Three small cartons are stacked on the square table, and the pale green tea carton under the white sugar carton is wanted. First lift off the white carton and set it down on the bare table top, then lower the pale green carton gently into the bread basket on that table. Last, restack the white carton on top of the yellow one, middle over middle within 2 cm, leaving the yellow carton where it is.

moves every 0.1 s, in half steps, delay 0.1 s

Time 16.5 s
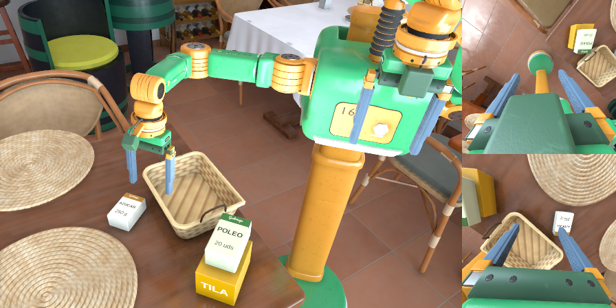C539 R462643393495599490406499535080e482589447 L562583360500600500403500525080e601547384

R594500449506500494500
R594500449506500494500e497490439
R594500449506500494500e502484430
R593502451506498494500
R588502452505498496500
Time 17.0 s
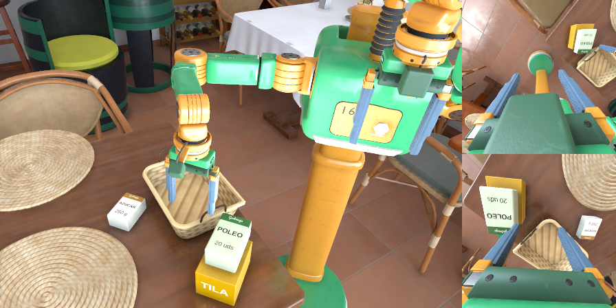C539 R486643379497600497406499535080e481587432 L562583360500600500403500525080e601546384

R581504456505500496500
R564508467
R543510480
R523508492
hold
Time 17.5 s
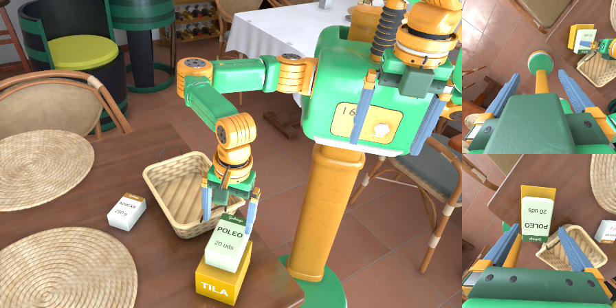C539 R504645369499600500406499534080e484585416 L562583360500600500403500525080e601546384

hold
hold
hold
hold
hold
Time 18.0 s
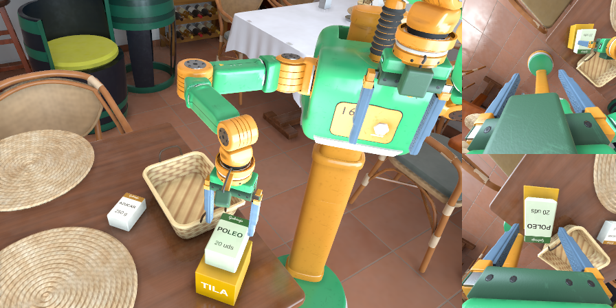C539 R505645369500600500406500534080e484585416 L562583360500600500403500525080e601546384

R501500503
hold
hold
hold
R504512502
R503528504500498500500
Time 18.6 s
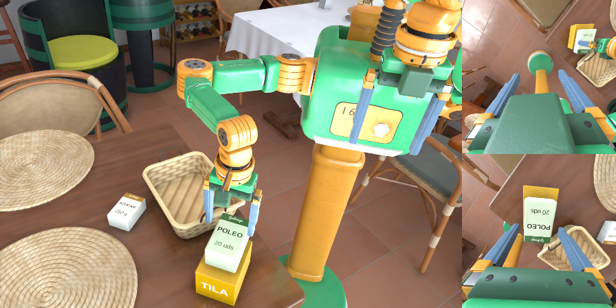C539 R505646369500600500406500534080e484586416 L562583360500600500403500525080e601546384

R503552504
R504570502
R502562501
R501542503
R504520502
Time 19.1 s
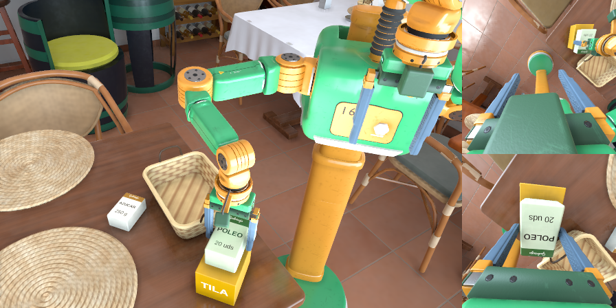C539 R505660369500600501406500533080e485591415 L562583360500600500403500525080e601546384

R504504502
hold
hold
R502498501500500500497
hold
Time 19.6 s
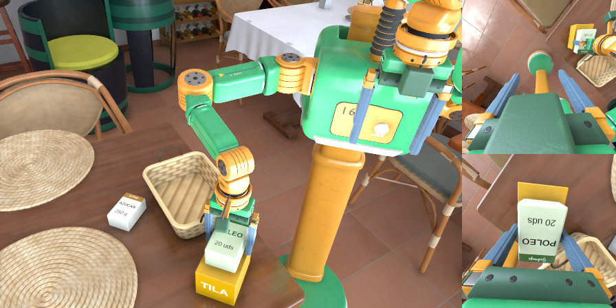C539 R505662369500600500406500533080e485592415 L562583360500600500403500525080e601546384

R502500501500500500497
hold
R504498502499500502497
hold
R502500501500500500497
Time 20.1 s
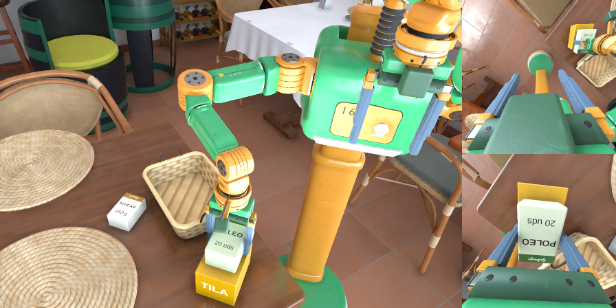C539 R505662369500600500406500533071e485592415 L562583360500600500403500525080e601546384

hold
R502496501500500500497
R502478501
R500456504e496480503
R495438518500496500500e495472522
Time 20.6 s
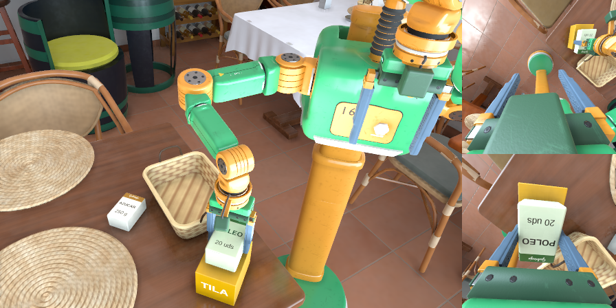C539 R505660369500600500406500533069e484591415 L562583360500600500403500525080e601546384

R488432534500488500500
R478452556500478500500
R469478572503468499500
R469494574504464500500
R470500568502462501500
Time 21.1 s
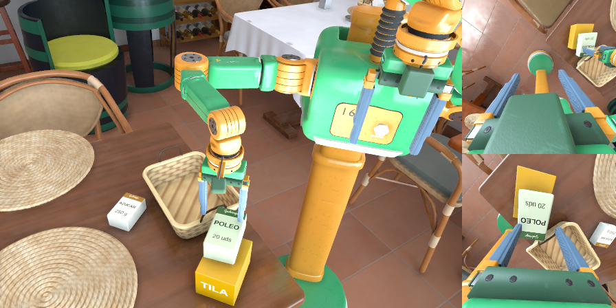C539 R499647380500600499402501518070e481587429 L562583360500600500403500525080e601547384

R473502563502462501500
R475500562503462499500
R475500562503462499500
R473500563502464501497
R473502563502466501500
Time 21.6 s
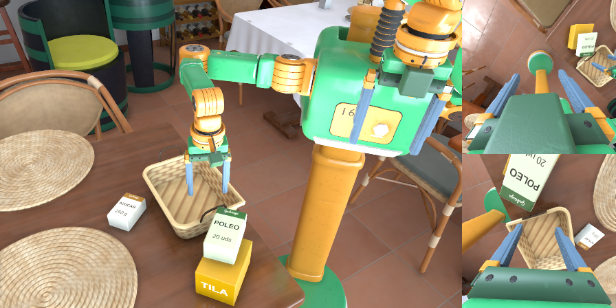C539 R491647397501600499402501483067e483590448 L562583360500600500403500525080e601547384

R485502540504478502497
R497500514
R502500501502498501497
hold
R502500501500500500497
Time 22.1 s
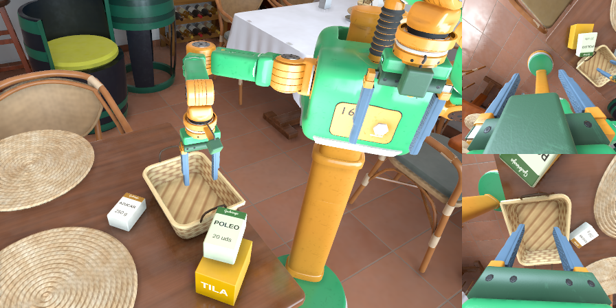C539 R487647405500600500406500467058e485591456 L562583360500600500403500525080e601547384

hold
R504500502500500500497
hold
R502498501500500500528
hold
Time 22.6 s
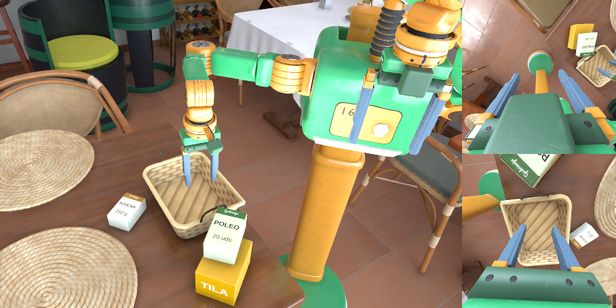C539 R487647405500600500406500467052e485591456 L562583360500600500403500525080e601547384

hold
hold
hold
hold
R509490487499504502500
R518480471499508502500
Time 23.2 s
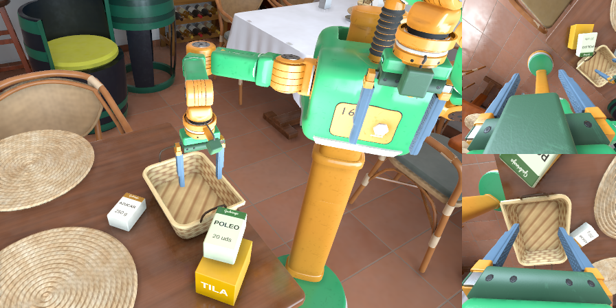C539 R487647405500600500406500467080e485591456 L562583360500600500403500525080e601547384

R525482454500520500500
R531490444500532500500
R531494444499536502500
R528496449497536501500
R528500454498536499500
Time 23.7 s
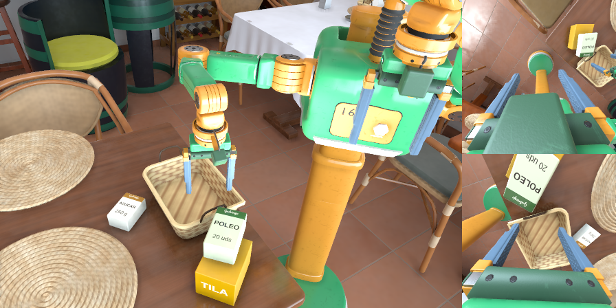C539 R493644393499600501401499488080e481589442 L562583360500600500403500525080e601547384

R529500452498538499500
R529502447497536501500
R531504444497534501500
R526508453497524501500
R518510467497512501500
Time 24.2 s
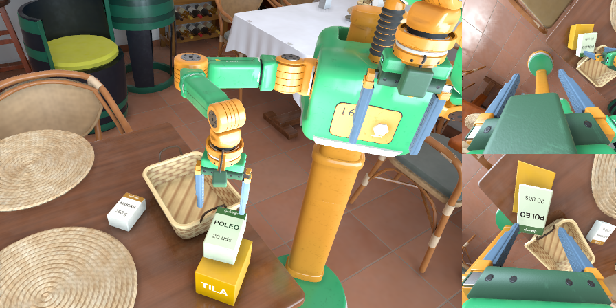C539 R501644378500600501402500521080e482587425 L562583360500600500403500525080e601547384

R510506485498506499500
hold
hold
R502500501
R503502499
